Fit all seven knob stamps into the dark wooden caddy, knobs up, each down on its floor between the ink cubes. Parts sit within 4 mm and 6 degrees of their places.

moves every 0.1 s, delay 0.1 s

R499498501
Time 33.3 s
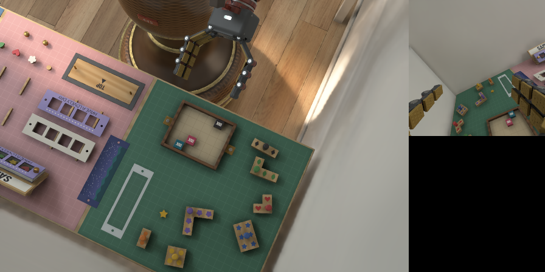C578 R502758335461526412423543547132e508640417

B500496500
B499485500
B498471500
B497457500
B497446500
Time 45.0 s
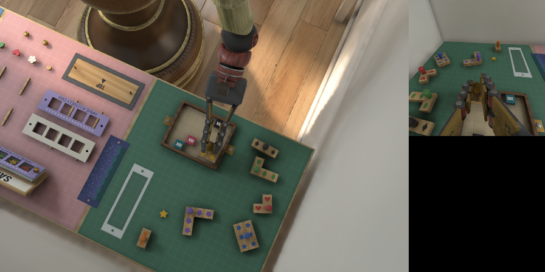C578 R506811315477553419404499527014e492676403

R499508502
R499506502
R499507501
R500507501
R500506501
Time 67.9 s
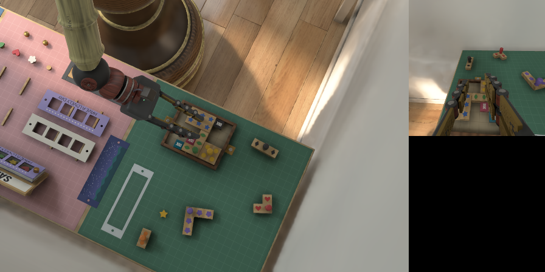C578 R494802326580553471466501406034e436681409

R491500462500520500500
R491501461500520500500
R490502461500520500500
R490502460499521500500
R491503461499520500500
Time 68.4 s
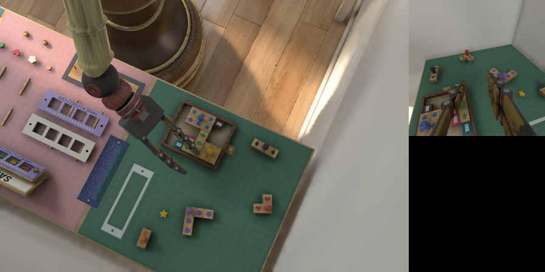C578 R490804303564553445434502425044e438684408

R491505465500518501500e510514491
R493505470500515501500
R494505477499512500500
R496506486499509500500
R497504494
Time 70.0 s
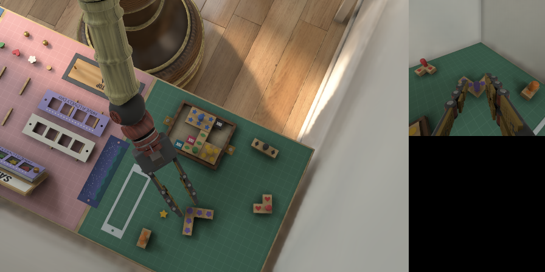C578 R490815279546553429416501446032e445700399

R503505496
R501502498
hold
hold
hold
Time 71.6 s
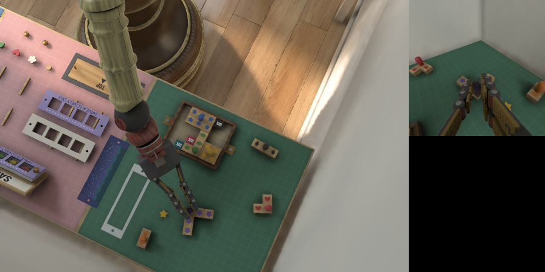C578 R492819277545553429415501447015e446704397

hold
hold
hold
R499488502
R499477502
R498465506500497500500
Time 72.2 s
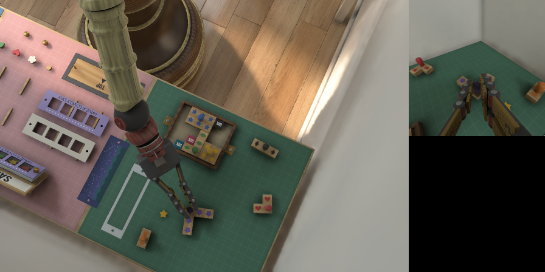C578 R491817277545553428415501447014e446703397

R497462512500493500500
R495466519500488500500
R495474524500484500500
R494483528500481500500
R494488530500480499500
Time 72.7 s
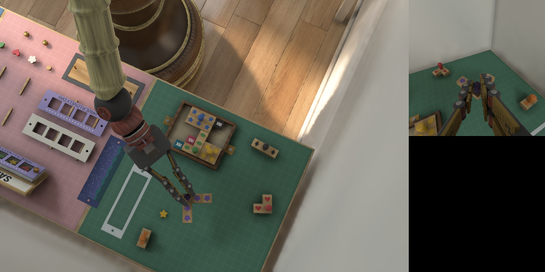C578 R490802285557553437426500433014e442689400

R494491531500480499500
R494493531500480500500
R494494531500480500500
R494496531501480500500
R494498531501480500500
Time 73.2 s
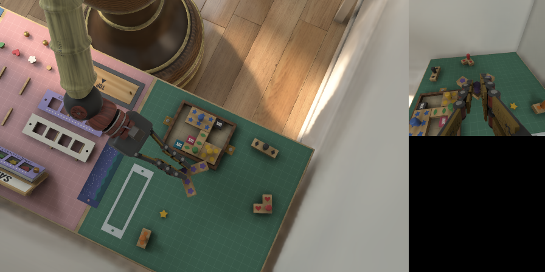C578 R487798300575553459452500412014e434683399

R495499530500479500500
R495500530500479500500
R495500530500480500500
R495502530501480500500
R495502530501480499500
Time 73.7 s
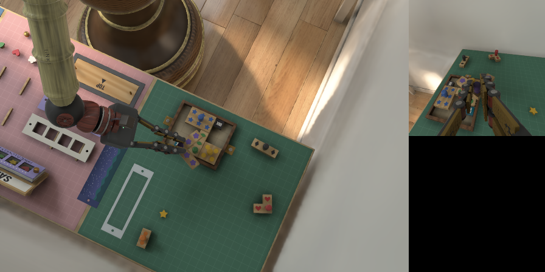C578 R484798314584553487484500401014e430683395

R496504529500480499500
R496505529500481500500
R496507526500483500500
R496507522501485500500
R497508517501488500500
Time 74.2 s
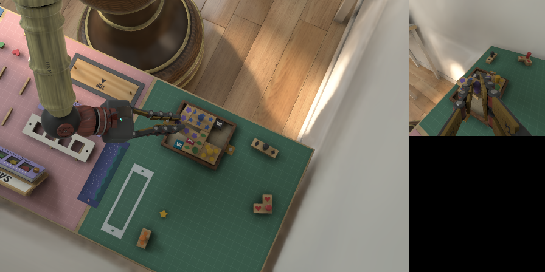C578 R483802328584553514516501401014e428687391

R498507512500492500500
R499504507
hold
R500498502
hold
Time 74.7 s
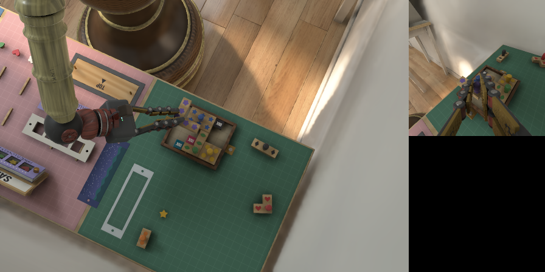C578 R482804331582552522525501403014e428690388

hold
R499506500500499500500
R499515500
R500519501
R500517502
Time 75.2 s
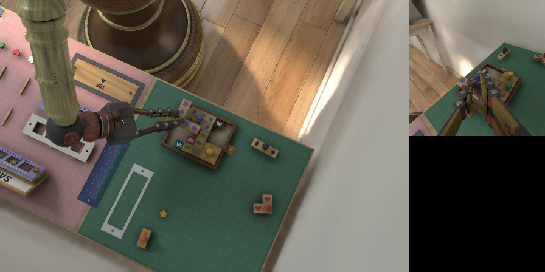C578 R482809331582552523526502403014e428693387

R500512502499501500500
R499508502
R499506501
R499507501
R500507501
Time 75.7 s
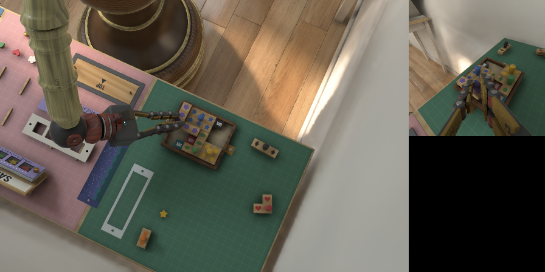C578 R482815331582552522525501403014e428697385

R500505501
R500502501
hold
hold
R499499502500500500510
R499499502500500500507
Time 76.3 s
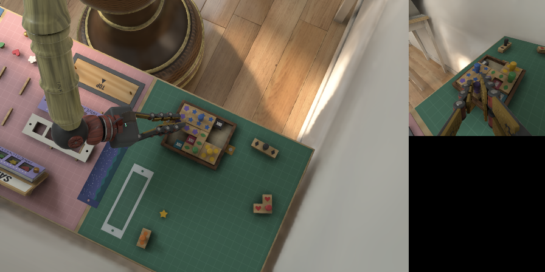C578 R482817331582552522525501403014e428700384

hold
hold
hold
R500498501
hold
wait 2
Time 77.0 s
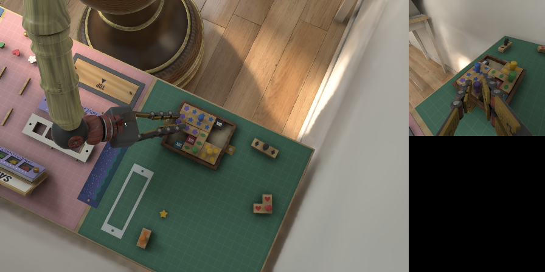C578 R482818331582552522525501403021e428700384

R499487501
R500476501
R504466500500501500500
R512466500500503500523
R526472495500507500500
R540482491500511500500
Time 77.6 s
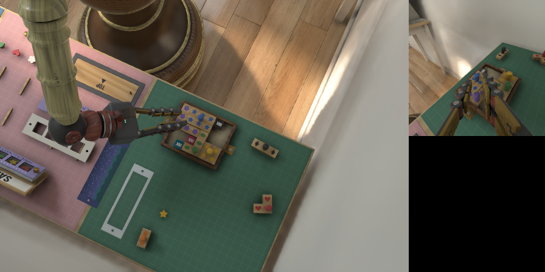C578 R484807331583552520523501403021e429691388

R550492488500515500500
R555497487500517500500
R556502488500518499500
R555503488499518499500
R548506490499517500500
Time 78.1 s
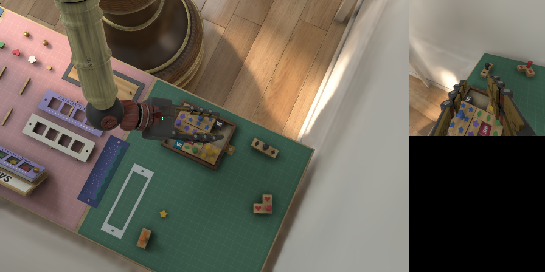C578 R509803324585553500499502400044e442686393

R541506491499515500500
R529507493500511500500
R519507496500507500500
R509504498
hold
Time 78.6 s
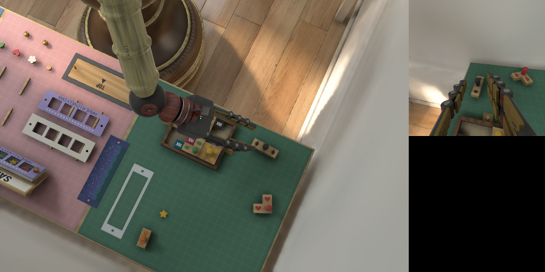C578 R528807319583553482478501403044e452688396

R499498501499501499500
hold
hold
R500498501
R504500500500500500483
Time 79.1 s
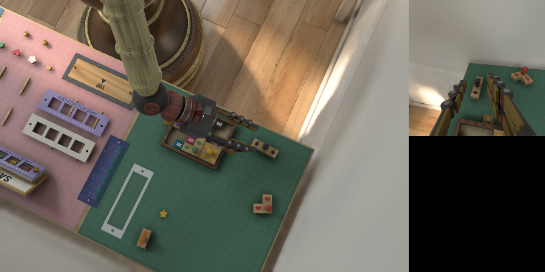C578 R529808319583553480476501403044e453689397

R509504499
R514509498
R517515498
R517517497
R514515498
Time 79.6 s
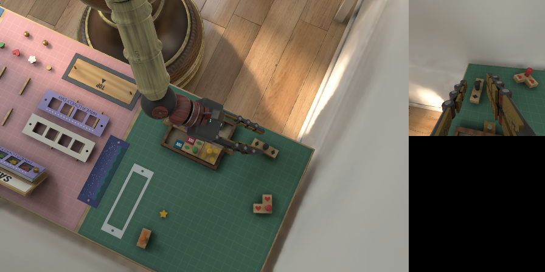C578 R533811318583553480476501403041e456693395

R509510499
R506507500
R504504500
R502501501
hold
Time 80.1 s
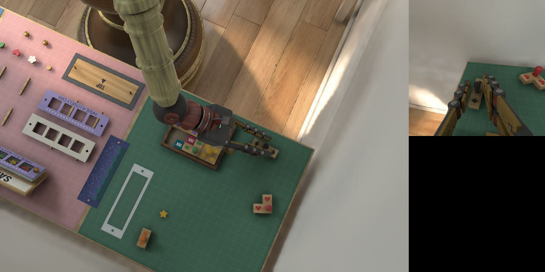C578 R539819317583553480476501403027e459699392

hold
hold
hold
R500498501500500500473
hold
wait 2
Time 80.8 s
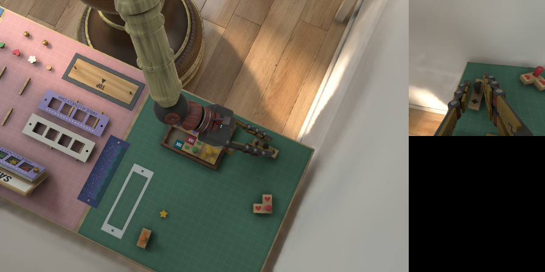C578 R539819317583553480476501403027e460699392

hold
hold
R499498501
hold
hold
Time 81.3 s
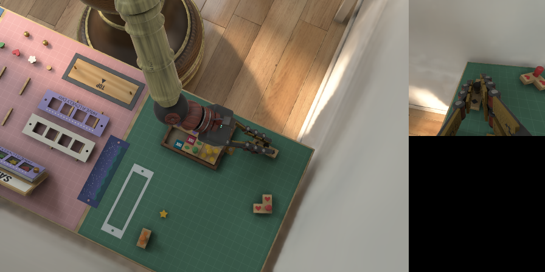C578 R539819317583553480476501403015e460699392

hold
hold
hold
R499488502
R499478502500500501500
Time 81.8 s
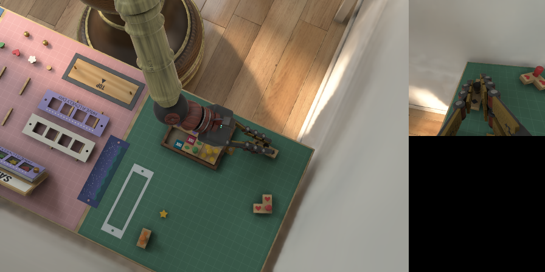C578 R539819317583553480476501403014e460699392

R498471502501503503500
R496472504502506506500
R494475505503510509500
R493479505503513511500
R492483505504514512500
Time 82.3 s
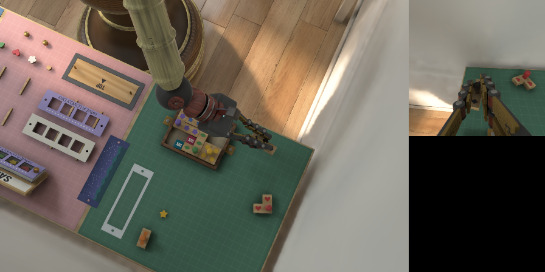C578 R537807318575561474466501406014e459686399

R491486505505515511500
R491488504505516510500
R490490505505517509500
R490490505505518507500
R490491505505518506500
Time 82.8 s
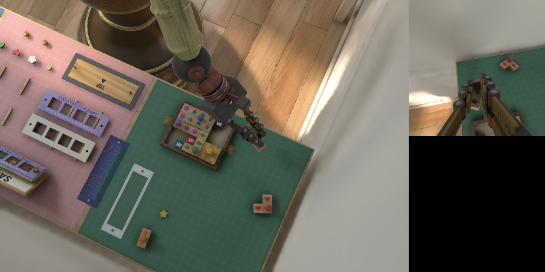C578 R533801320554575461441501419014e463671409

R489493506504519505500
R488495506504519504500
R488495506503519502500
R488495505501519501500
R488497506499520500500
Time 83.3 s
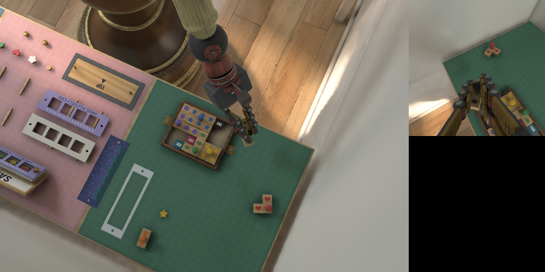C578 R528798321534581452418501443014e466663414

R488498507498520499500
R488499507496519499500
R488499506495518498500
R489501505493518498500
R489501505492518498500
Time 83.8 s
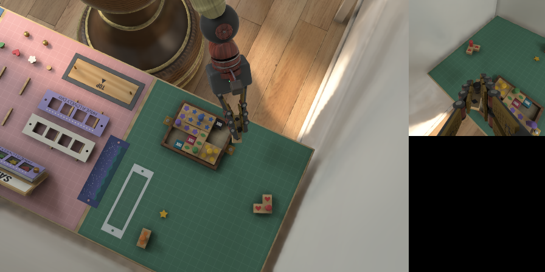C578 R522798324518577439404501473014e463672427

R490503506490517499500e506522511
R491503505489516499500
R492505505488516499500e514518501
R492505505488515500500e518516498
R493506505489513500500e522514494
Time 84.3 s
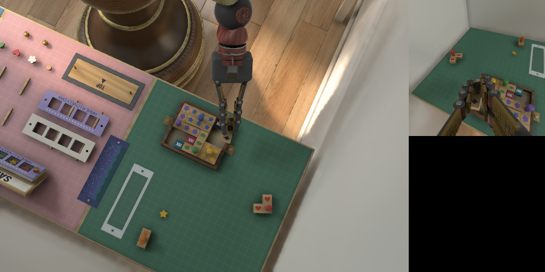C578 R517800326501566425400500499014e464683434

R494506504490511501500e522514492
R495506503492508501500e518512492
R497505503494505501500e514510494
R497502502497503500500
R498500502
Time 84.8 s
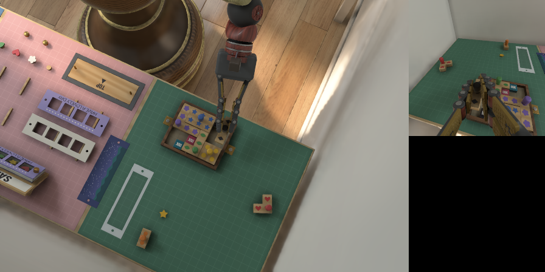C578 R515805327486553417401500517014e473688432

hold
hold
hold
R500506501e507505493
R500514500
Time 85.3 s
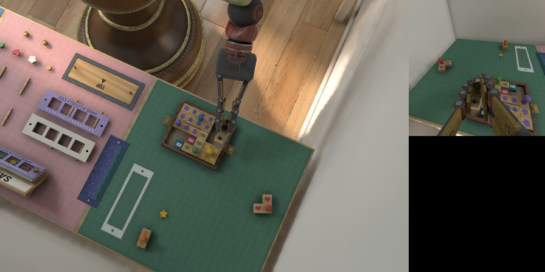C578 R515805327485553417402500517014e473689431

R500519500
R500517501
R499512502
R499507502
R499506502
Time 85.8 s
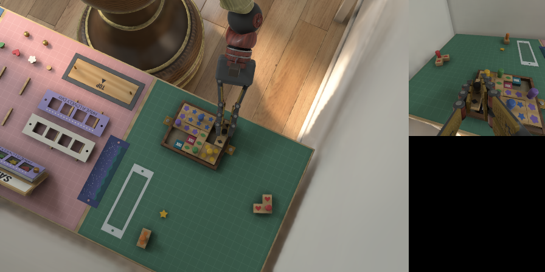C578 R515814327485553417402500518014e476694428

R500506501
R500507501
R500506501
hold
R499499502
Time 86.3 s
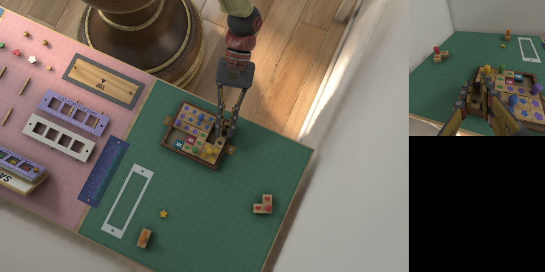C578 R515818327485553417402500518014e478697427

hold
hold
hold
R499499501500500500510
R499499501500500500507
hold
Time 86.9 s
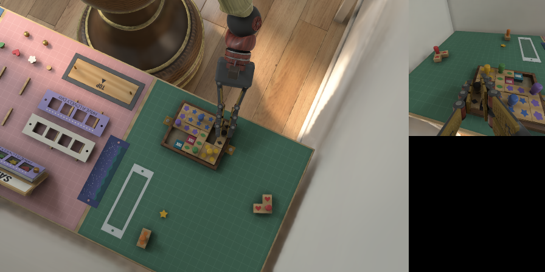C578 R515818327485553417402500517014e478697427

hold
hold
hold
hold
hold
R500489501
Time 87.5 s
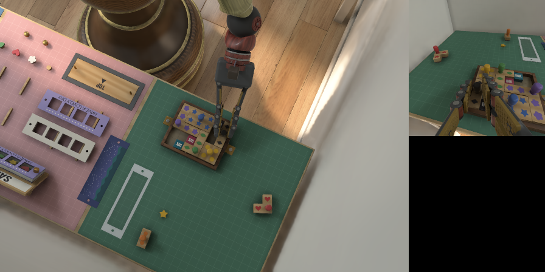C578 R515818327485553417402500517021e478697427

R500479501
R502469499
R504467495501501499523
R511471486501502499500
R519479477502503500500
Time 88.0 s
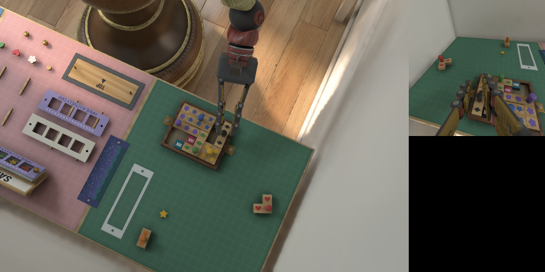C578 R516807325485554417402501518021e476690429

R527490468503505500500
R532495463503506500500
R532499461503506499500
R532499462502505499500
R531500462502505499500
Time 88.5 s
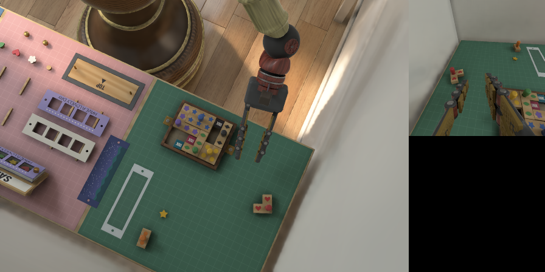C578 R531804307478558422404500527040e486693418

R530502464502505499500
R527504468502504498500
R523505474502503498500
R516505482501502499500
R510504489
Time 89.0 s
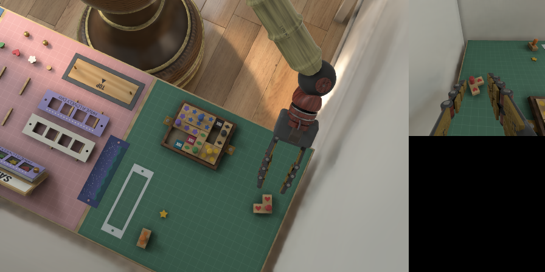C578 R545807290472562427406499535044e498706404

R504502496
Re508503492
Re507500493
hold
hold
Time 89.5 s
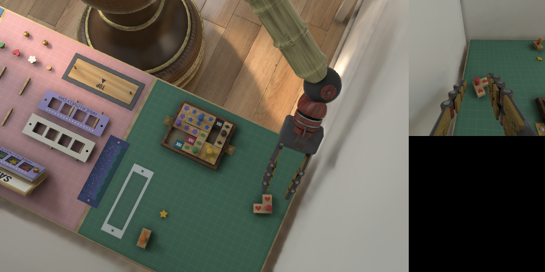C578 R547809288472562427406500535044e501709402

hold
hold
hold
R498496501500501500500
hold
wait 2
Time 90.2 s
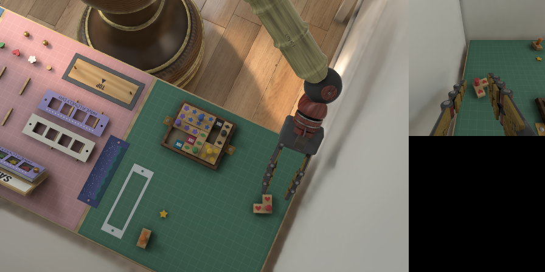C578 R547808287472562427407500536044e501709401

R499498502
hold
R498500499500500500483
R497503494
R495509488
R493515485
R493516486499499499500
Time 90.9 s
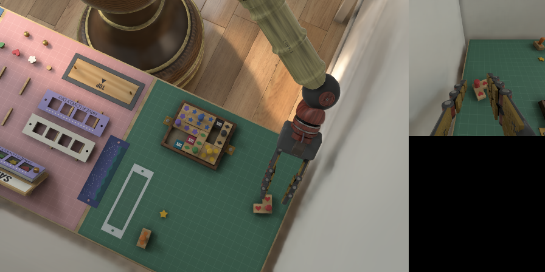C578 R545811284471562427407499536039e501712400

R494515490
R497509493
R497507495
R498505497
R498501499500500500500
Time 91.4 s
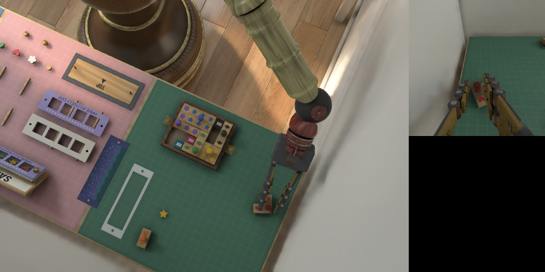C578 R543818279472562426407500535027e501719396

hold
hold
hold
R499498502500500500473
hold
hold
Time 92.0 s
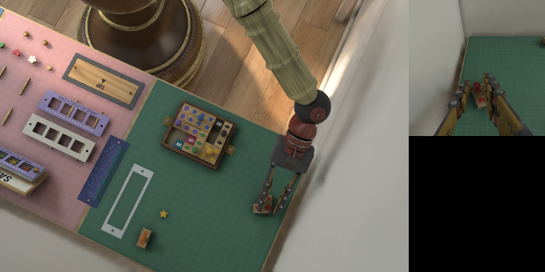C578 R543819278472562427407500536027e501720395

hold
hold
hold
hold
hold
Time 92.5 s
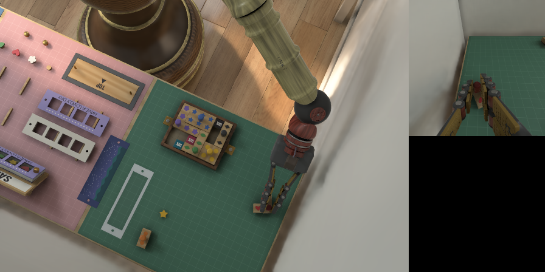C578 R543819279472562427407500536015e501720395

hold
hold
R499487501
R499477502500499500500
R496467504501496500500
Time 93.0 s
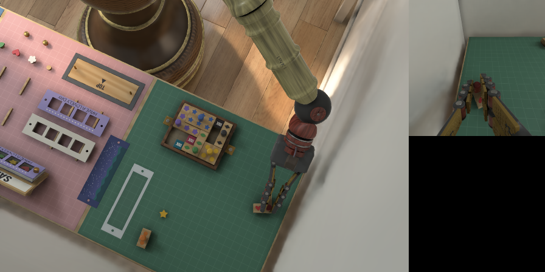C578 R543817278472562426406500535014e500719395

R490467508502492499500
R486470510503487499500
R483476512504483499500
R482484513505481500500
R483487513504481500500
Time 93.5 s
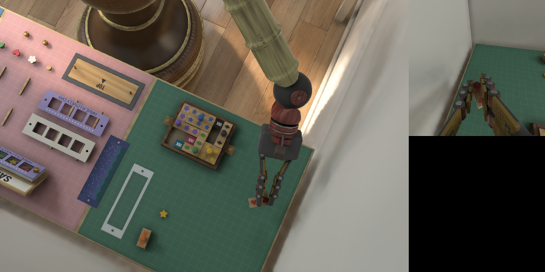C578 R538803282489565425401500515014e491699400

R483490513504481500500
R483492514503481500500
R482492514503480501500
R482493514502480501500
R482493513501480500500
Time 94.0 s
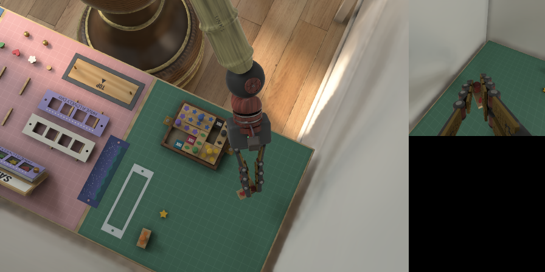C578 R530800288511569429401500484014e476685406

R482496513501481500500
R482496513501480500500
R483496513501480500500
R482497513500480500500
R482497512500481500500
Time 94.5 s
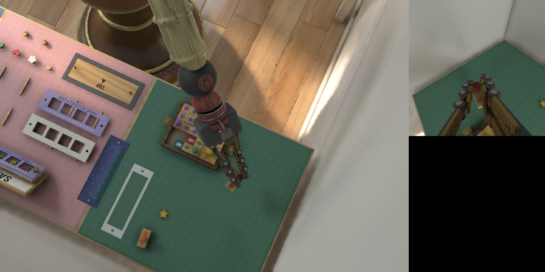C578 R521798295537571440414501448014e461683412

R482497512499480500500
R483497512499480500500
R483498513500480500500
R483497512500481500500
R483498511500480500500
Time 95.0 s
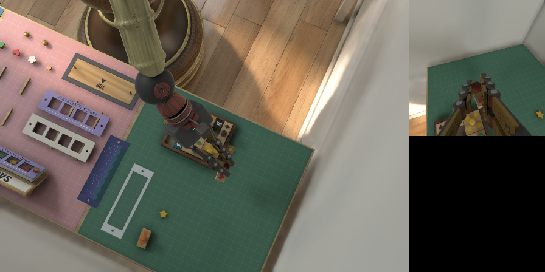C578 R513798301554570453435500424014e450686414

R483499512500480499500
R483498512500480499500
R484499512500480499500
R484499512499480499500
R484499511500480499500
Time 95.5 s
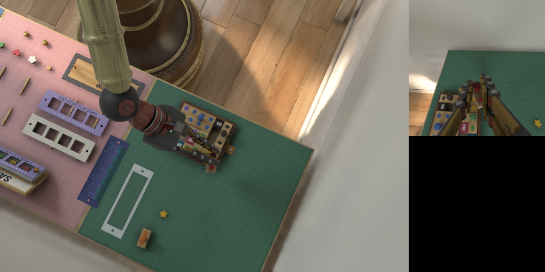C578 R504798307569569477468501405014e443687409

R484499511500481499500
R485499511500480499500
R485500512500480499500
R485500512500480499500
R485500512500481498500
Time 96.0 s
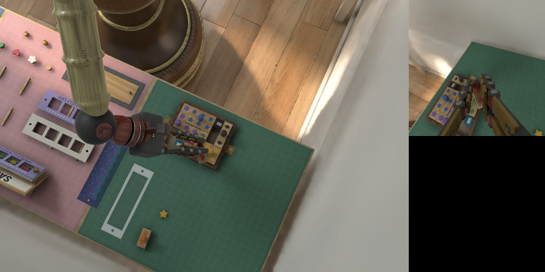C578 R496798312574568502502501400014e438692400

R485500512500480498500
R485501512500480498500
R486501512501480499500
R486502512501481499500e499518476
R486502512501481498500e500518476
